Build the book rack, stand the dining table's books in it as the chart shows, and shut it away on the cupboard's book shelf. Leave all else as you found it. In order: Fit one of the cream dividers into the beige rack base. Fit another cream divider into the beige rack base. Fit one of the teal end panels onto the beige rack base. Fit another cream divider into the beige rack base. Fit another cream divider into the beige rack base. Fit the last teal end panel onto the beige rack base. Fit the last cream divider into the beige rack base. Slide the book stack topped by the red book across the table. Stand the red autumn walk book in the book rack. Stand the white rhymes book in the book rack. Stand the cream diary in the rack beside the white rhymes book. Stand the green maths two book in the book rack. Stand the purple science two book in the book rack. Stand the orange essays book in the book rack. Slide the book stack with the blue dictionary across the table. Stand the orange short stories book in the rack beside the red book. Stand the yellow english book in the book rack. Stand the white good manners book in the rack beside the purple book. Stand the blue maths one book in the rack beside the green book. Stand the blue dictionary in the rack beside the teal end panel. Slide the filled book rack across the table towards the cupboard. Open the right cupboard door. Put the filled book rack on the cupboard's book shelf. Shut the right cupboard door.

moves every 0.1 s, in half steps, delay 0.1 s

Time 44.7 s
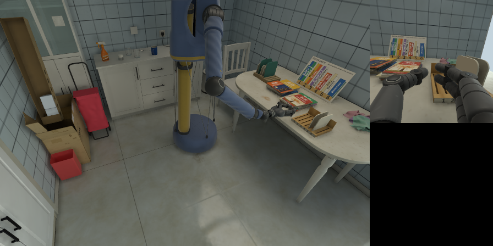C540 R709720564594499535535500406014t500481676i515518679m485518679e545647519

R480492613500494500500
R492494612499494502500e507526513
R496498613499494502500e513530517
R499498612499492502500e514534520
R501498613499492502500e514540524
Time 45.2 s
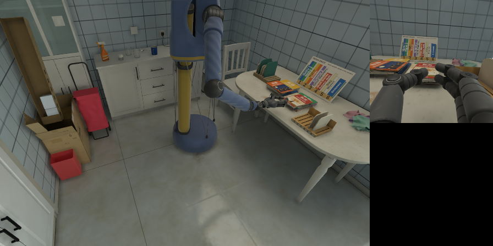C540 R704719596592500538538500408014t500481676i515518679m485518679e544653522

R501496613499492502500e516542525
R501498613499494502500e517544528
R501498613499494502500e517544530
R500498615499494502500e520546534
R501498613499492502500
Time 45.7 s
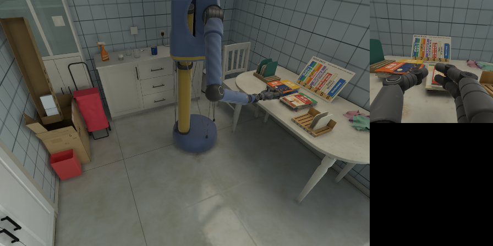C540 R704719622591502543543500409014t500481676i515518679m485518679e548665530

R500498615499492502500
R501498613499494502500
R499498612498494503500e525548542
R499498612498494503500e529544542
R501498613499492502500e531546547
